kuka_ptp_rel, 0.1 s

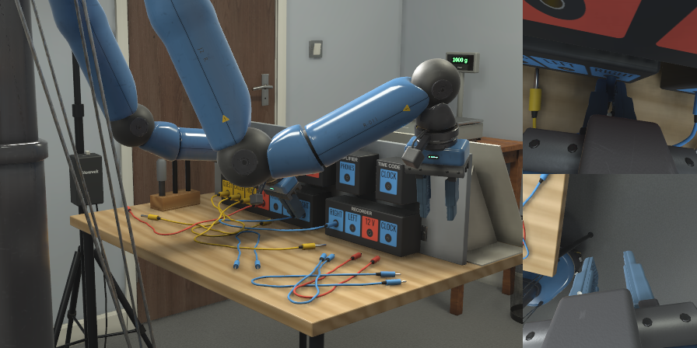R joints 39 16 104 15 -112 -61, 464 -459 212, 23 12 -97, 48 -88 0, 34. L joints -6 16 68 -8 -48 14, 655 179 54, 59 5 -81, 8 -100 0, 11. Torso joints 741. Base. Camera -463 -1267 500, 56 81 -19, 82 -57 0

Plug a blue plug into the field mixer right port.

L: GRIP(23.5)
